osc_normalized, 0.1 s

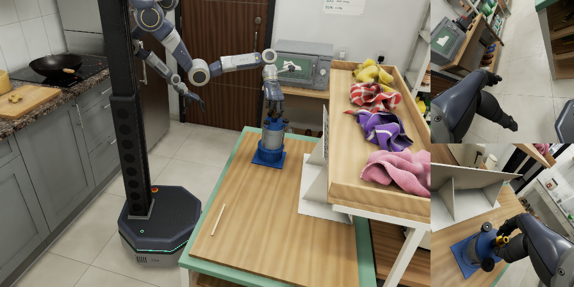R 593 -214 1047, 0 -1 -100, 24 -97 0, 23, tips 15 26 125, 24 64 125, 6 64 125, -10 43 56, -22 42 51. L 191 289 797, 0 0 -100, -96 -29 0, 96, tips 15 12 123, 21 -106 124, 4 -106 125, -13 -107 122, -28 -104 102. Base. Camera 370 -1440 1655, -2 85 -53, 100 4 2

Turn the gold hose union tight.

[0.000, -0.003, 0.001, -0.002, 0.003, 0.141, 0.43, 0.001, -0.007, 0.000, 0.003, 0.009, 0.000, 0.002, 0.015, 0.001, 0.000, 0.000, 0.000, 0.000, 0.000, 0.000, 0.000, 0.000, 0.000, 0.000, 0.000, 0.000, -1.00, 0.000, 0.000, 0.000, 0.000, 0.000, 0.000, 0.000, 0.000, 0.000, 0.000, 0.000, 0.000, 0.000, 0.000, 0.000, 0.000, 0.000, 0.000]
